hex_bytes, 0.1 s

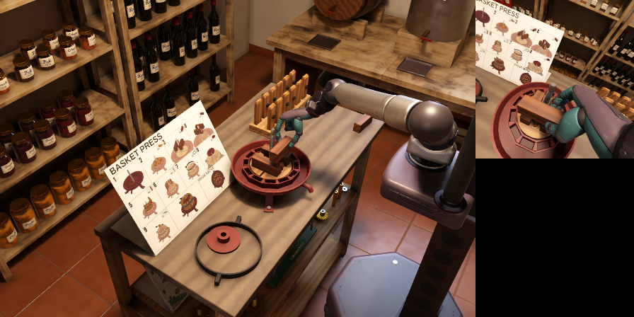R 156 951 1197, -18 95 -26, -82 0 57, 24, tips 16 27 124, 23 66 125, 7 66 125, -10 43 56, -22 42 51. Base. Camera 1119, 0 65 76, 100 0 0

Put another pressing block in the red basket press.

800800800800800800E76800800800800800800800800800800800800800800800800800800
